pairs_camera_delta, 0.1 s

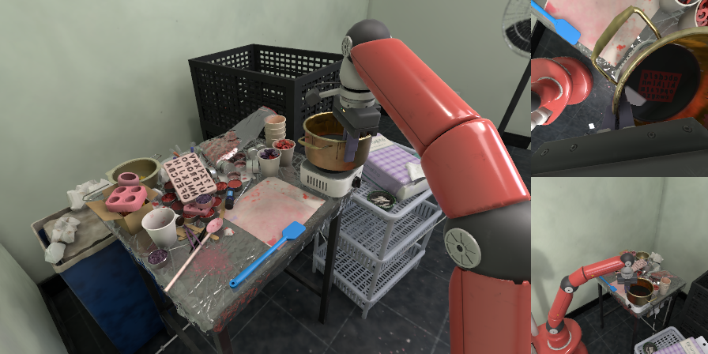R 180 -49 613, 4 79 61, -17 -60 78, 3. Camera 445, -5 -82 -57

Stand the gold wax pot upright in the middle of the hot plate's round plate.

position x=+0 y=-1 z=-1 rotation rx=+0.9 ry=-0.1 rz=+0.1 grip=-3
